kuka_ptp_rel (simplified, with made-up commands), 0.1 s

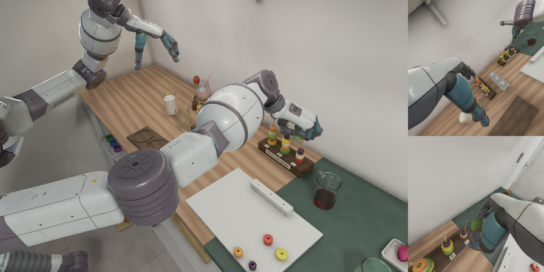R joints 128 16 -96 54 -119 74 -84, 1062 -97 173, 20 20 -96, 67 -74 -1, 15, tips 24 33 133, 26 82 135, 9 56 78. L joints 113 50 -38 112 68 -112 45, 689 274 398, 0 0 -100, -100 0 0, 119, tips 22 14 152, 30 -130 154, 6 -130 154. Torso joints 366. Base. Camera 584 -700 756, 19 78 -60, 94 -32 -11

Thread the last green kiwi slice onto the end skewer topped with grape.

R: PTP_REL {A1 0.00, A2 -0.43, A3 0.07, A4 -0.84, A5 0.10, A6 -0.13, A7 -0.42}
R: GRIP(0.0)
